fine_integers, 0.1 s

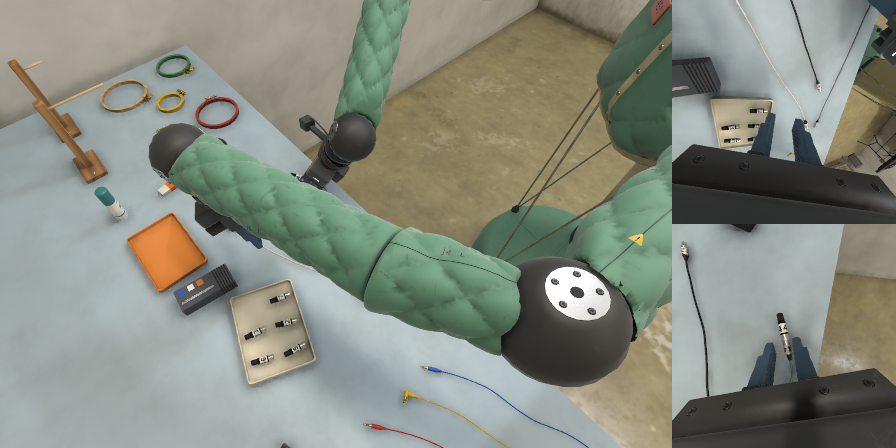R 802 264 819, 51 -14 -85, -26 -96 0, 25. L 820 489 926, -42 3 -91, -80 -49 35, 25. Camera 604 818 1527, 13 -53 -84, -98 -19 -3
80157,26350,81875,29252,-3925,8317,2461,81974,48910,92634,24903,-14709,-5716,2508

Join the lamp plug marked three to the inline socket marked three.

80174,26396,81998,29255,-3919,8317,3161,82055,48872,92626,24922,-14699,-5832,3208
